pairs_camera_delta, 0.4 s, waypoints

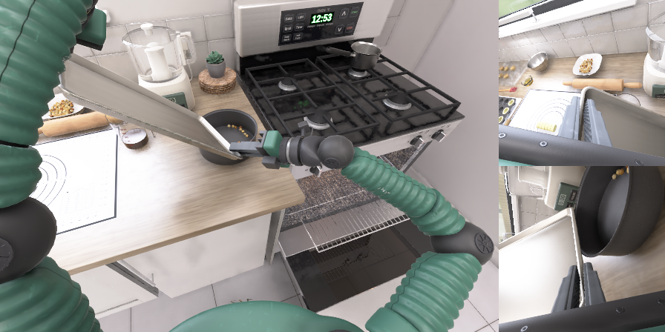R -36 -47 612, -84 -7 54, 47 41 78, 9. L -367 -226 428, -67 1 74, 74 2 67, 9. Base. Camera 1453, 0 -64 -76

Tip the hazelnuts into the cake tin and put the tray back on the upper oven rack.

R: position x=-1 y=+0 z=-2 rotation rx=+0.0 ry=+0.1 rz=-0.4 grip=-9 | L: position x=+1 y=-2 z=-2 rotation rx=+0.0 ry=-0.7 rz=+0.5 grip=-9 | base forward=+0 left=+0 turn_left=+0.0
